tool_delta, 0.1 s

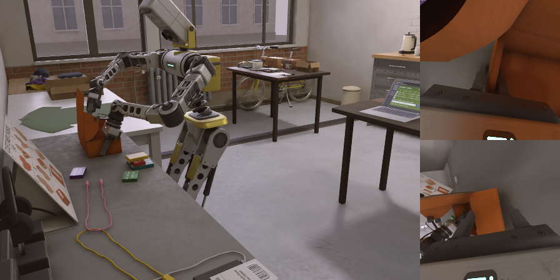R -626 461 1789, -10 70 -71, -35 64 68, 70. L -487 543 1518, -40 89 -25, -45 5 89, 20. Base. Camera 563, -1 31 95, 100 2 0

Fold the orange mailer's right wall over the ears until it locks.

R499512506502500501490 L496500510501501500500 B500500500
